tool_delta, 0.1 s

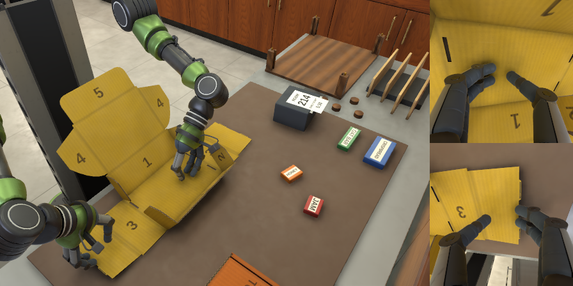R -258 684 393, 11 98 15, -59 18 -79, 38, tips 0 -25 146, 12 30 148, -12 30 148. L -80 699 625, -14 97 -19, -58 -24 -78, 16, tips 0 17 146, 12 -17 147, -12 -17 147. Base. Camera 733, 0 68 73, 100 0 0

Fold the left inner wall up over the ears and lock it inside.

R500481475511501500485t500500500i500489497m500488497 L499497513499500500514t500500500i500485504m500486504 B500500500
